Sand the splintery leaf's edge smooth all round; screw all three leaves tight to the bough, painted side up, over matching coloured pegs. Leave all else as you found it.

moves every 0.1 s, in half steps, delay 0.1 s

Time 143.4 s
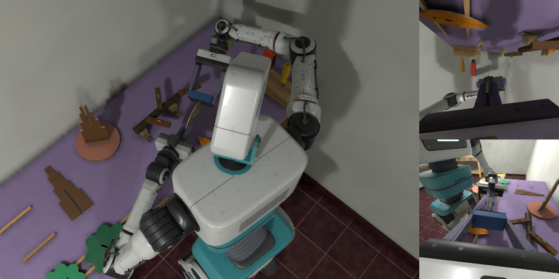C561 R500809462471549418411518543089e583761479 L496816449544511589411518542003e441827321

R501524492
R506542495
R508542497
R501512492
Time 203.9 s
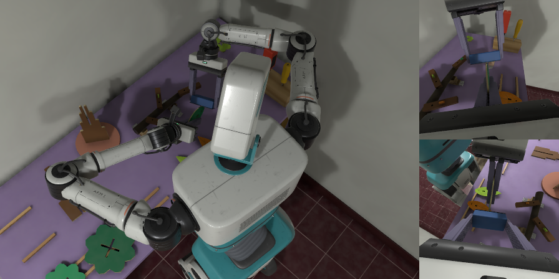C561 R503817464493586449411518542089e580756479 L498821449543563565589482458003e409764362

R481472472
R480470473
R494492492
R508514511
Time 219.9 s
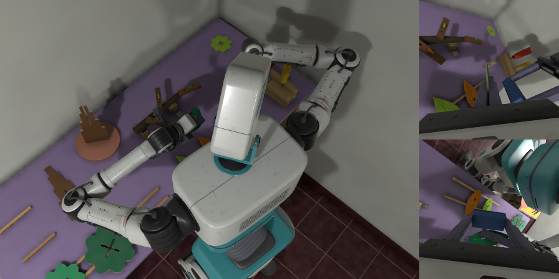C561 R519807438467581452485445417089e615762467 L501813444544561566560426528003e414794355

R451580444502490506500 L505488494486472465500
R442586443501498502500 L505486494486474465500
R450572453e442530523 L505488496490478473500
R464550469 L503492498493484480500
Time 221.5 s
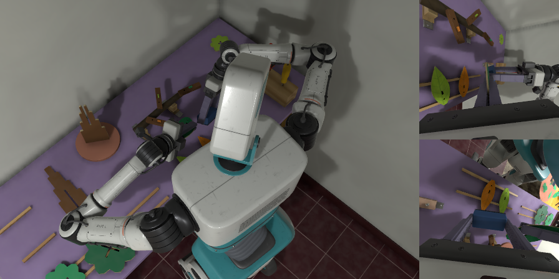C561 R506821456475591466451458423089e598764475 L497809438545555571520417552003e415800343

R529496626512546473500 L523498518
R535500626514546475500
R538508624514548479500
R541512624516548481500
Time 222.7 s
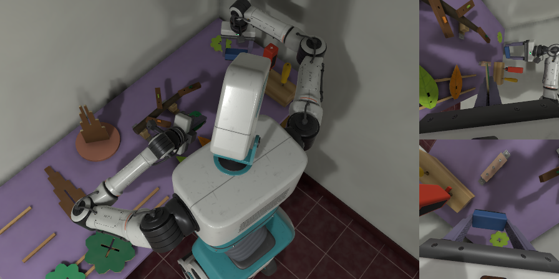C561 R536831536503599510401502514089e589761478 L503809443545555571520417552003e419803352

R566558558522538496500
R551554534516528498500
R528552517509514498500
R508552504
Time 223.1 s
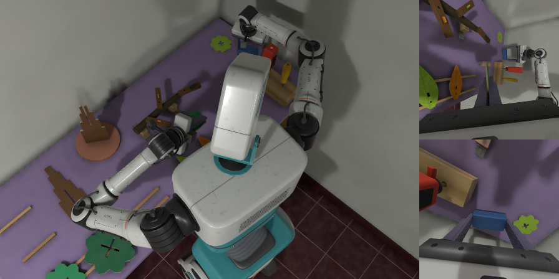C561 R550844549511597522409500542089e591765477 L503809443545555571520417552003e419803352

R499542498
R499528498
R500518500 L502500499
R500512500
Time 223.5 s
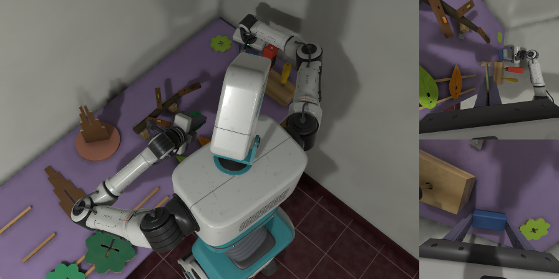C561 R551853549512597523410500544089e589768477 L503809443545555571520417552003e419803352

hold
hold
hold
R500500500500500500518
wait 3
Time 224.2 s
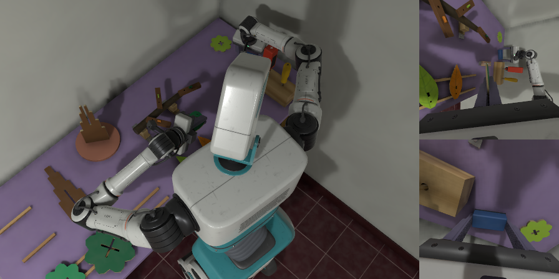C561 R551854549512597524410500544089e589769477 L503809443545555571520417552003e419803352

hold
hold
R500498500
R500488500
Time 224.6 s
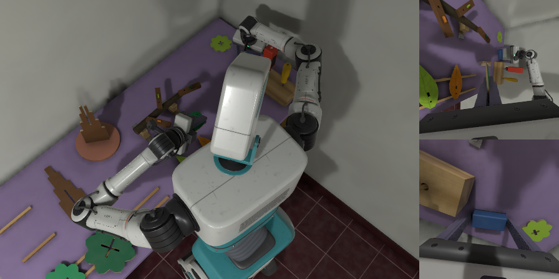C561 R551854549512597523410500544107e589769477 L503809443545555571520417552003e419803352

R500470500
R500444500
R500430500
R499454498
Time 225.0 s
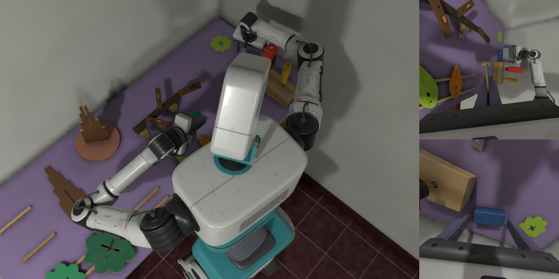C561 R551848549512596524410500544107e591766477 L503809443545555571520417552003e419803352

R500486500
hold
hold
R467492490488498504473 L495516504480504500500
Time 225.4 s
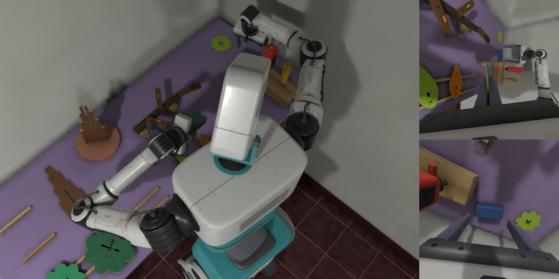C561 R551841549512597523410500544107e592764477 L503809443545555571520417552003e419803352

R431482474476496508500 L492532509458506501500
R407476452466494511500 L487542512442508503500
R403470430460494513500 L484546509436510505500
R407464412456494515500 L486536505444508505500
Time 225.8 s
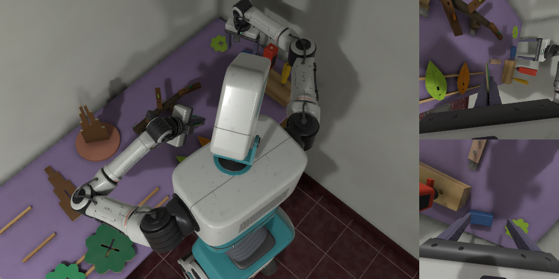C561 R538838543506600507409502541094e580764479 L501816444546572551523435572003e419796362

R414464402456492515500 L490524503458504504500
R421464394456492515500 L496512501478502504500
R427462390458494517500
R435462386458494517500
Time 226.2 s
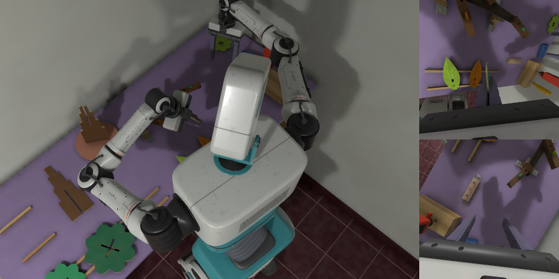C561 R519830522495597475406504535080e567763479 L499821445546586523528462588003e424789374

R441462384456494518500
R444462382457494520500 L498502501
R452462379457496520500
R461462377457496520500
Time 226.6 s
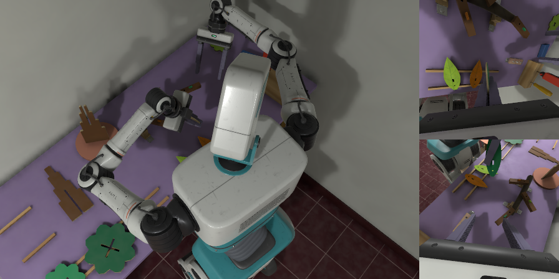C561 R505821497484582445404501529080e567767479 L499821445545586523528462588003e424789374

R466462378457496520500
R474464375458496521500e541536494
R482466376458498521500
R492472396465500516500
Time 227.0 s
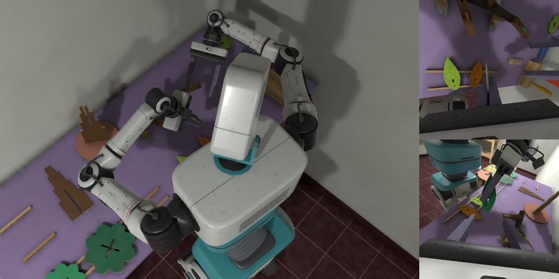C561 R497813469476558422404495526080e574774478 L499821445545586523528462588003e424789374

R499480426474500512500
R500490460485500506500
hold
R499500498498500501500
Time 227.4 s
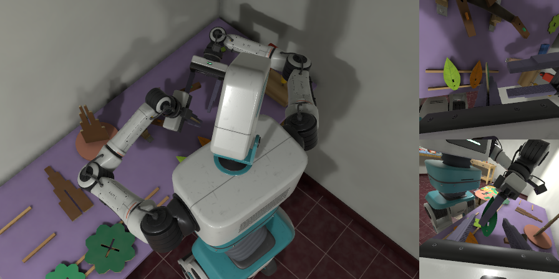C561 R496808452472539412404491527080e581780476 L499821445545586523528462588003e424788374

hold
R500502497
R495506484
R490512467500500503500
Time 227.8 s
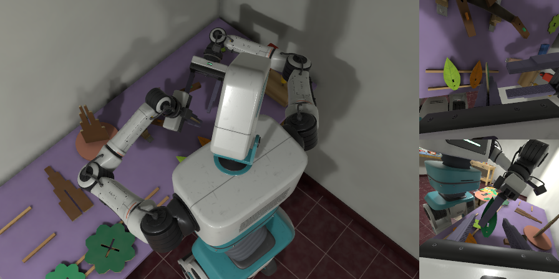C561 R496808452472538412404490527080e581781476 L499821445545586523528462588003e424788374

R488514461500498503500
R488512464500498503500
R490510473
R495508484
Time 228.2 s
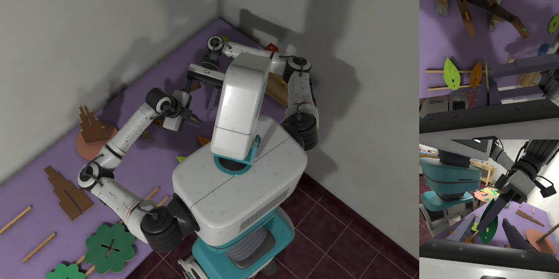C561 R493811444472538412404489526080e582783475 L499821445545586523528462588003e424788374

hold
hold
R500500500500500500472
hold
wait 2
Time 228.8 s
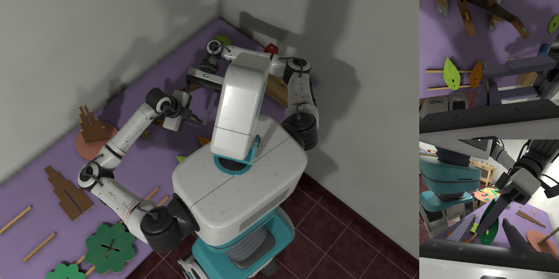C561 R493812442472538412404489526080e582784475 L499821445545586523528462588003e424788374

hold
hold
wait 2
L498500501500500500521
hold
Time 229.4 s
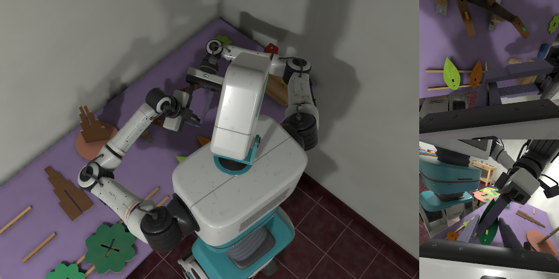C561 R492812442472538412404488526056e582784475 L499821445545586523528461588003e424788374

hold
hold
hold
hold
L494486495
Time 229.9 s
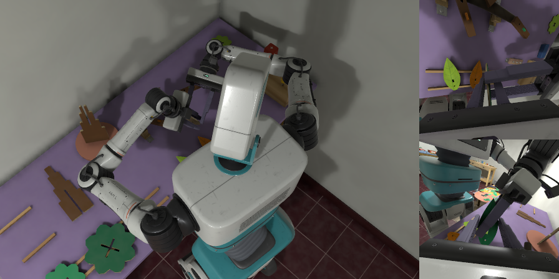C561 R493812442472538412404489526056e582784475 L499821445545586523528461588024e424788374

L482462489
L467436482
L456418478
L451406474
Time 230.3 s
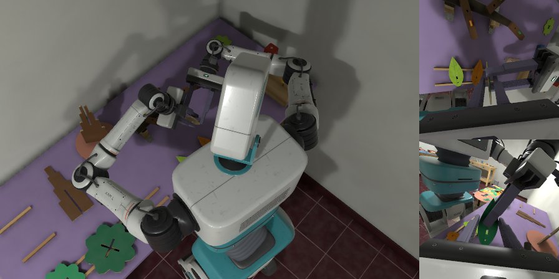C561 R493812442472537412404489526056e582784475 L493811442545586524528461588024e421785373

L448402474
L460426480
L483466490
hold
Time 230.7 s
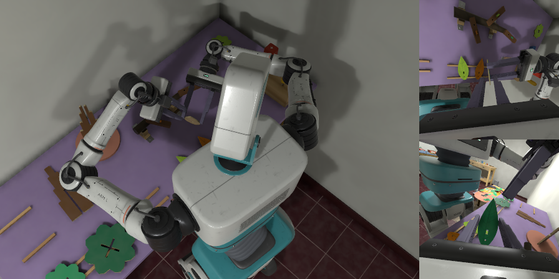C561 R493812442472538412404489526056e582784475 L484793438545586524528461588024e415774370

hold
hold
hold
R501506512516492515500
R502512526533482530500
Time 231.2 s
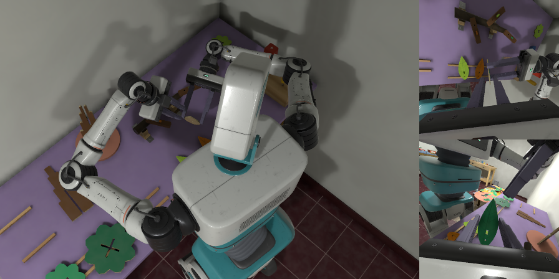C561 R493812442472538412404489526056e582784475 L484793438545586523528461588024e415774370

R504516535543472538500
R504522539550464543500
R504522542552458546500
R505520544551454544500
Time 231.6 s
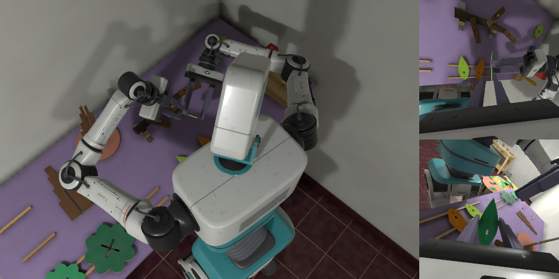C561 R493816449476556421409458498056e580781476 L484793438545586523528461588024e415774370

R505520546549450538500
R505520546549448536500
R504520545547444532500
R506518545546440528500
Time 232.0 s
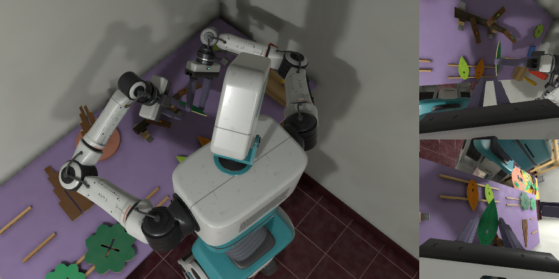C561 R494820459482577439436443448056e577778477 L484793438545586523528461588024e415774370

R506518545544438525500
R505516546543436520500
R506516548542432516500
R505516546541430512500
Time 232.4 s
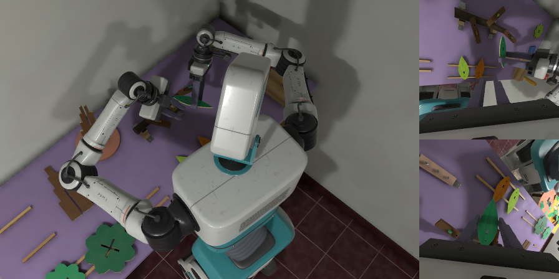C561 R496824469490592461481460410056e575775478 L484793438545586523528461588024e415774370

R505516546538430507500
R505514546535432504500
R506512538530442500500
R504506529520456497500
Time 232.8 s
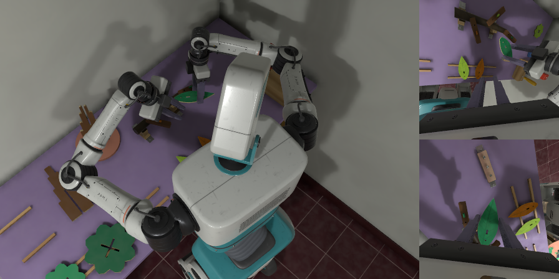C561 R497827480498599487534488407056e572772478 L484793438545586523528461588024e415774370

R502504516510476497500
hold
hold
hold
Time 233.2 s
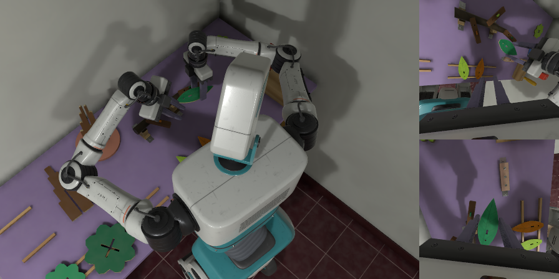C561 R497829484501600497553497415056e571771478 L484793438545586523528461588024e415774370

hold
R500510533500500500500
R499520568
R497526580
R497524572502500499500
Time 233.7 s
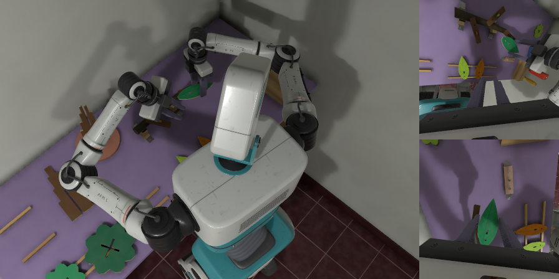C561 R497831491501600496553496415056e569771478 L484793438545586523528461588024e415774370

R498518544
R499514516
R500514503
R500514500
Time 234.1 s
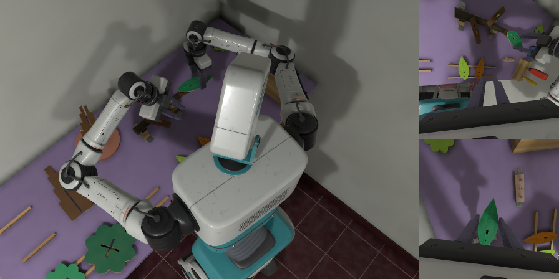C561 R497835501502600496553496415056e566772478 L484793438545586523528461588024e415774370

R500512500
R500510500
hold
hold
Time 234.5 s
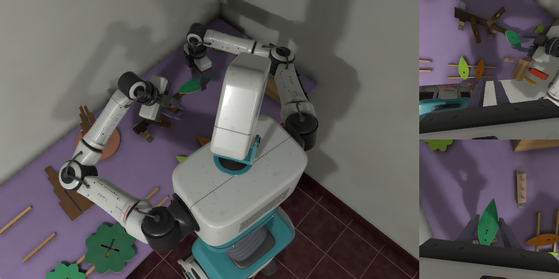C561 R497838502502600497553496415056e566773478 L484793438545586523528461588024e415774370

hold
R499502498500500500518
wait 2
R500502500
hold
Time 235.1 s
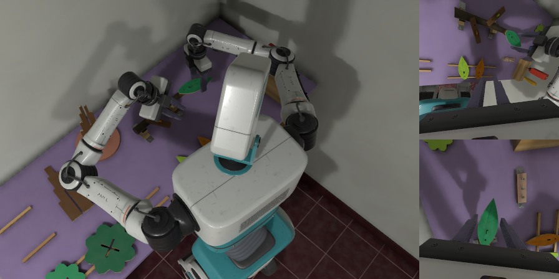C561 R497838501502600497553496415074e566773478 L484793438545586523528461588024e415774370

hold
R500492500
R500478500
R500460500
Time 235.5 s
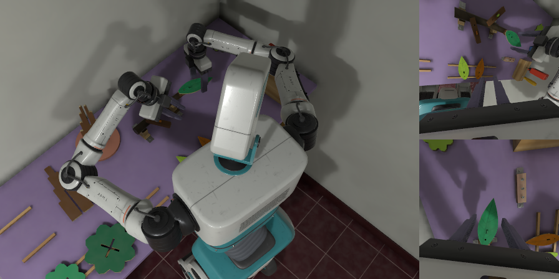C561 R497837501502600497553496415074e566773478 L484793438545586523528461588024e415774370

R502444499
R501450502
R500478500
R500496500
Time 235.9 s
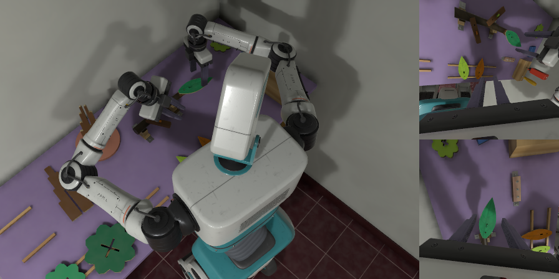C561 R497827502502600497553497415074e566769478 L484793438545586523528461588024e415774370

hold
hold
R510504470500510500503 L486486518
R522508436502522499500 L470470537
R530510413502530499500 L461458552
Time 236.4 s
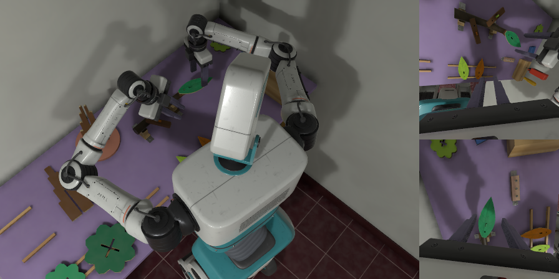C561 R498827499502600497550496414074e568769479 L483792439545586523528461588024e415773371

R530512397502536499500e549512498 L456454558
R527516390502538499500e536508498 L458460551
R523518388500538500500 L470470537
R521518387500538500500 L484484519
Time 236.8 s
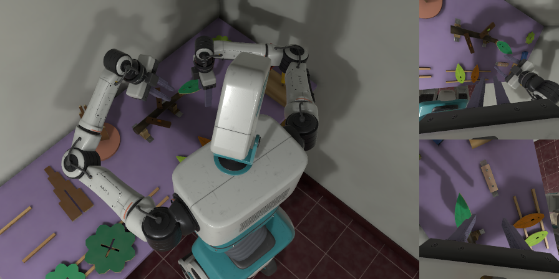C561 R504830477502600499527499404077e577771478 L474782451546586523528462588024e419765377

R516518388500540500500
R509520386500540500500
R505522384500538500500
R501522387500538500500
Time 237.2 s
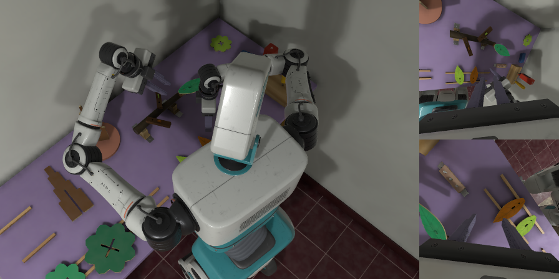C561 R508834452501600500497500400077e577776478 L472780453545586523528462588024e419763378

R494522389500538500500
R482526389500538500500e411518484
R470526397500538500500e402512479
R460522427500532500500e418518474
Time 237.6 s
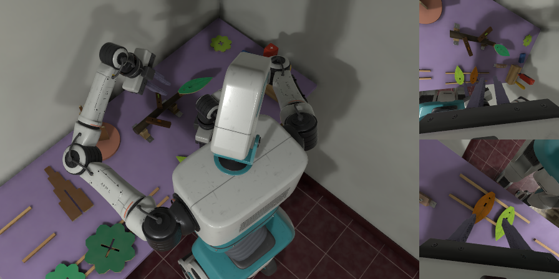C561 R506839427501600501468501405077e562782475 L472780453545586523528462588024e419763378

R459520458500524500500e442518476
R474512482498514501500 L501500502
hold
hold
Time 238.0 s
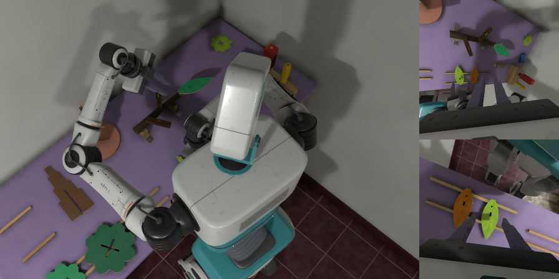C561 R498843416501600502451502413077e548785470 L472780453545586523528461588024e419763378

hold
R496518501
R494536502
R494542502498500501500
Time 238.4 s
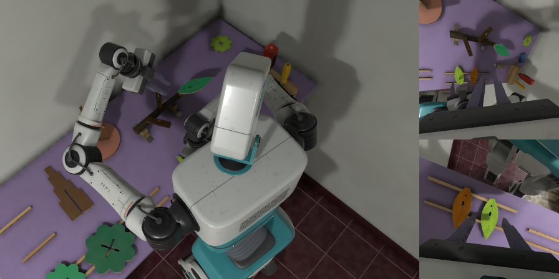C561 R498845416501600501451501413077e548786470 L472780453545586523528461588024e419763378

R493538500
R496528501
R498516501
hold
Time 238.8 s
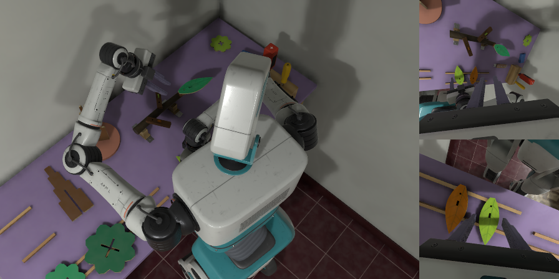C561 R497853416500600500451500413077e550789469 L472780453545586523528461588024e419763378

hold
R500500500500500500477
hold
hold
hold
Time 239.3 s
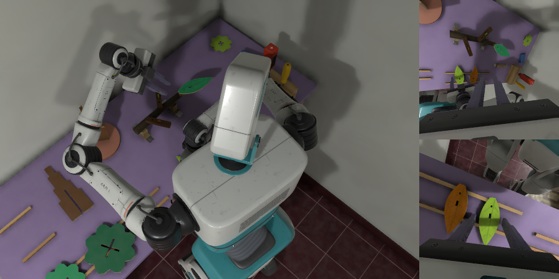C561 R497854417500600500451500413077e550790469 L472780453545586523528461588024e419763378

hold
hold
R500498500
R500486500
R500470500
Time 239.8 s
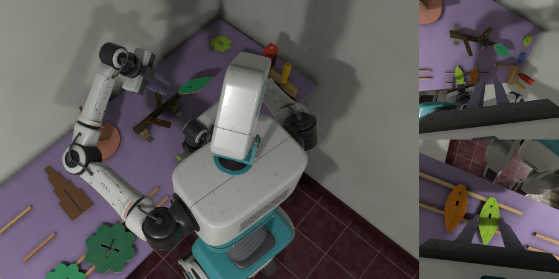C561 R497854417500600500451500413057e550790469 L472780453545586523528461588024e419763378

R500450500
R499438498
R500458500
R500486500
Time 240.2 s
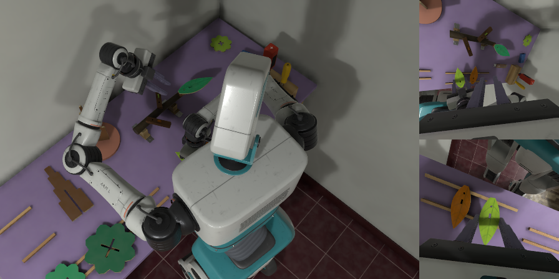C561 R497843416500600500451500413057e548785470 L472780453545586523528461588024e419763378

hold
hold
R496470511500512500500e498464511 L480500480
R488440527500526500500e499440518 L460500457
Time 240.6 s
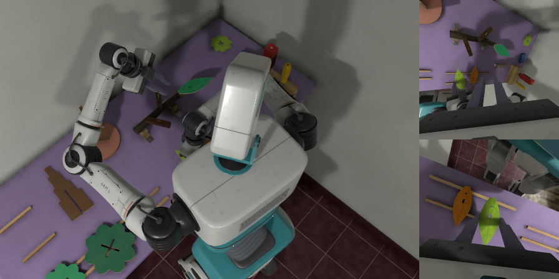C561 R497842417500600500451500413057e547784470 L472780453545586523528461588024e419763378

R472434553499534498500e508448517 L446500435
R462442579499540498500e516444518 L442500423
R456456595499544498500e518442517 L446500418e456502418
R452470603500544500500 L458500414e460496417
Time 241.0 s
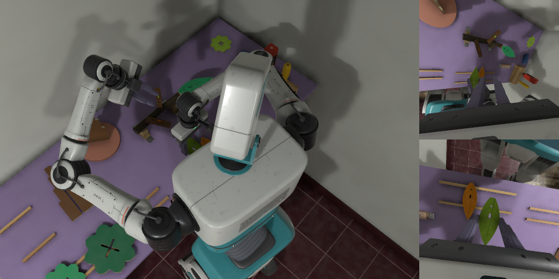C561 R491828428501600499431500428057e549772474 L461780440545586524528461588024e411766366

R449482606502544499500 L486500415e473504430
R448492607502544499500 L518500427e482504446
R448506607502544499500 L540500463e495500484
R451518602503542500500 L548500497
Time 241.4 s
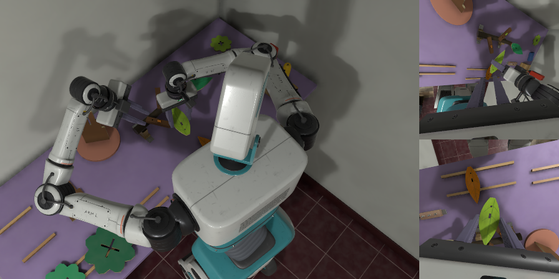C561 R480824451502600498410501456057e550766475 L458780422545586524528461588024e404766349

R463530580503534500500 L532500509
R476536551503526500500
R488524524503514500500
L500500500
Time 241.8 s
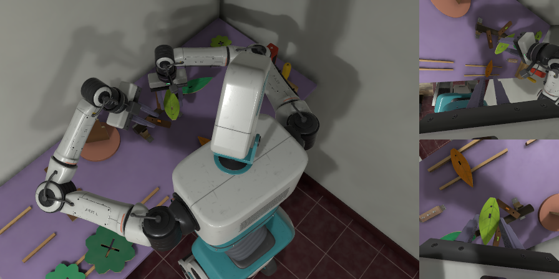C561 R472829469503600498402502482057e545767473 L464780422545586523528462588024e405766352

R500502500
hold
hold
hold
hold
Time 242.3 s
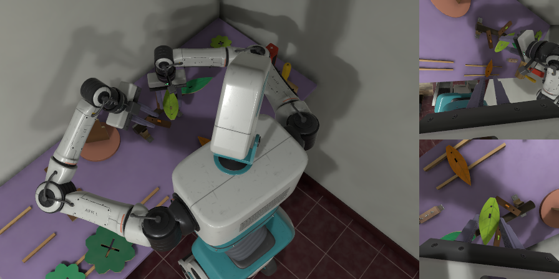C561 R471830470502600498401502483057e545767473 L464781422545586523528461588024e405766352

R500500497
hold
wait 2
R482506526
R463512550
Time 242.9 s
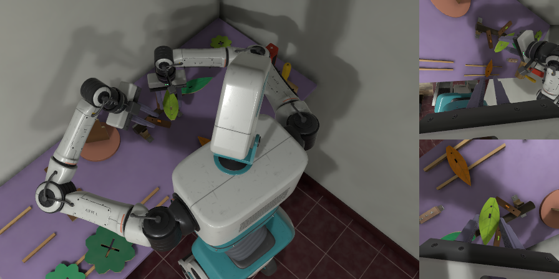C561 R471830469502600498402502483057e545767473 L464781422545586523528461588024e405766352

R458514557
R458512557
R455512556
R458512554
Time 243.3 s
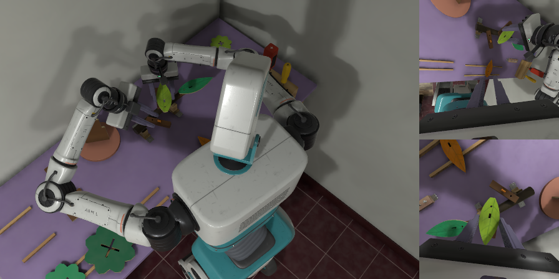C561 R463833481503600497401502483057e535767468 L464781422545586523528461588024e405766352

R474512535
R491512512
R500514503
R501512502
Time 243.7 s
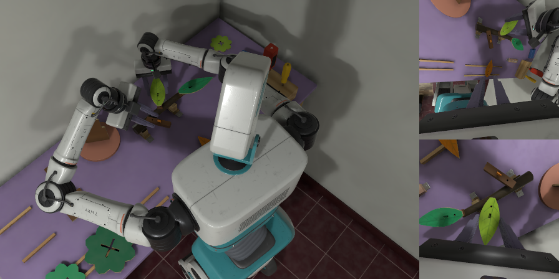C561 R457836488502600498402502483057e526766462 L464781422545586523528461588024e405766352

R500512500
R500510500
R500508500
hold
